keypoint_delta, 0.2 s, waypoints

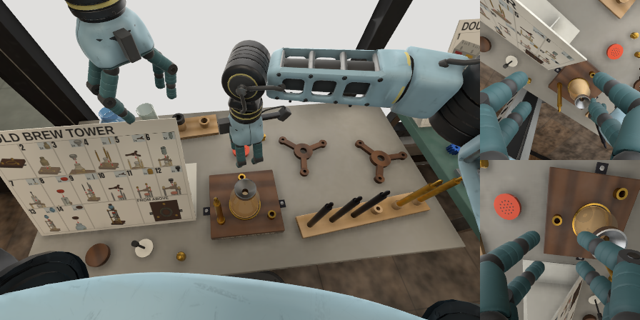R 11 428 284, 0 100 1, 23 1 -97, 37, tips 19 -28 133, 19 25 132, -19 26 133, -19 -26 133. L -163 257 281, 0 100 0, 72 0 70, 65, tips 18 41 131, 19 -40 131, -19 -40 131, -19 40 131. Base. Camera 616, 0 85 52, 100 0 0

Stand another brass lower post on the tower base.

R558492489493500533509500466t500484499i500519499m500520498r500480498 L501500500502500503495500497t500500500i500500500m500500500r500501500 B500500500
